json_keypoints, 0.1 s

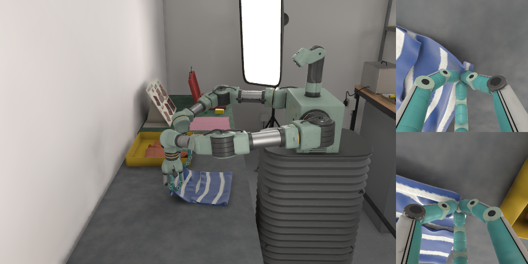R 604 -123 759, 1 0 -100, -26 -97 0, 7, tips 0 -17 144, 8 -1 146, -10 0 146. L 624 104 758, 0 0 -100, 71 71 0, 4, tips 0 6 146, 8 -8 146, -10 -8 141. Base. Camera 438 1414 1542, 5 -93 -37, -100 -5 -2
{"right": {"points": [603.6, -123.2, 879.0, 607.8, -110.3, 759.0, 600.7, -136.2, 759.0], "thumb": [0.0, -17.0, 143.8], "index": [7.5, -1.5, 146.4], "middle": [-9.7, 0.4, 146.4]}, "left": {"points": [623.7, 103.9, 877.7, 632.5, 112.8, 757.8, 615.2, 95.6, 757.7], "thumb": [0.0, 6.4, 145.7], "index": [8.1, -7.8, 145.8], "middle": [-10.5, -7.5, 140.8]}, "base": [0.0, 0.0, 0.000]}

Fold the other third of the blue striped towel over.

{"right": {"points": [601.1, -123.5, 882.4, 606.7, -105.3, 762.4, 596.6, -142.3, 762.4], "thumb": [0.0, -1.1, 135.0], "index": [-24.2, -13.6, 121.3], "middle": [20.7, -11.6, 123.1]}, "left": {"points": [621.1, 104.4, 880.1, 632.1, 115.8, 760.1, 610.4, 94.1, 760.0], "thumb": [0.0, -15.2, 131.5], "index": [-18.2, 10.7, 124.5], "middle": [3.2, 1.9, 131.2]}, "base": [0.1, -0.1, 0.000]}
